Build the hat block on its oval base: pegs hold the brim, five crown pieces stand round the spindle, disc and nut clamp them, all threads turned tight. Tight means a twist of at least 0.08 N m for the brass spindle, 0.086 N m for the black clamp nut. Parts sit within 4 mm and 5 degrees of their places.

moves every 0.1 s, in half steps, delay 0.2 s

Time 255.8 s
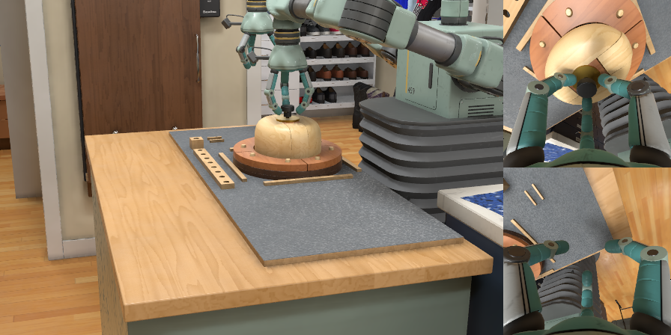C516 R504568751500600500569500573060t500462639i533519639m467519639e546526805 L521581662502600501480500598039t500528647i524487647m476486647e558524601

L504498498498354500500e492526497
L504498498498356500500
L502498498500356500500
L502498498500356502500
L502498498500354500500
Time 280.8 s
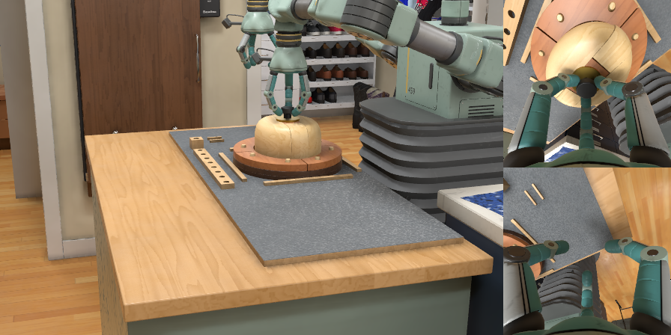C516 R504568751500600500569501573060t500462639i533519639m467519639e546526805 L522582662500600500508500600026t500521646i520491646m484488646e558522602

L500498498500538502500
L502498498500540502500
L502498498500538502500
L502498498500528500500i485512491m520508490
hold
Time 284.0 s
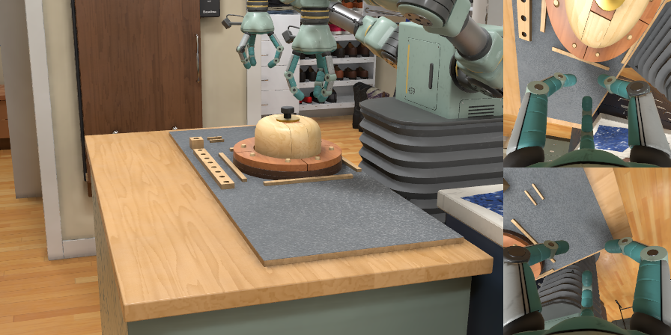C516 R504568751500600500569500573060t500462639i533519639m467519639e546526805 L535566625500600500540500592038t500527647i523486646m476486646e585513575

L521490454
hold
hold
L502498498
hold
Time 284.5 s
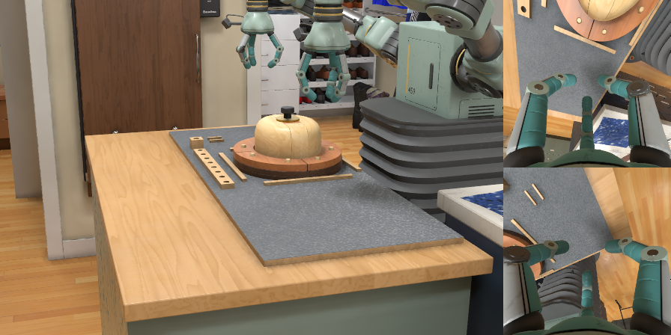C516 R504568751500600500569500573060t500462639i533519639m467519639e546526805 L539564615500600500540500591038t500527647i523486646m476486646e592513569

hold
hold
hold
hold
hold
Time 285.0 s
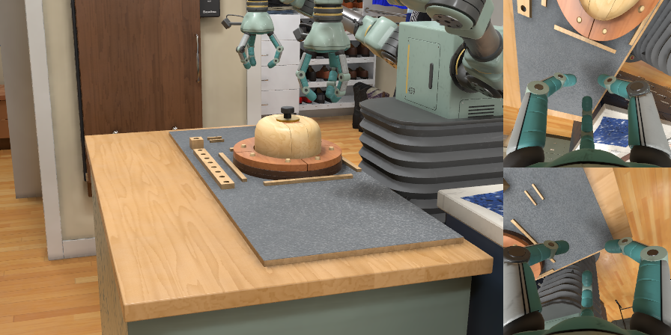C516 R504568751500600500569500573060t500462639i533519639m467519639e546526805 L539564615500600500540500591038t500527647i523486646m476486646e592513570

hold
hold
hold
hold
hold
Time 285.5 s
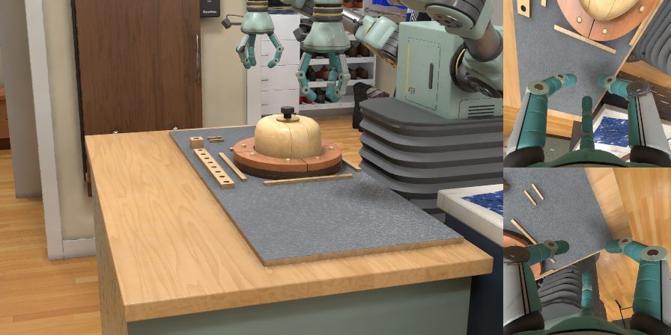C516 R504568751500600500569500573060t500462639i533519639m467519639e546526805 L539564615500600500540500591038t500527647i523486646m476486646e592513570

done
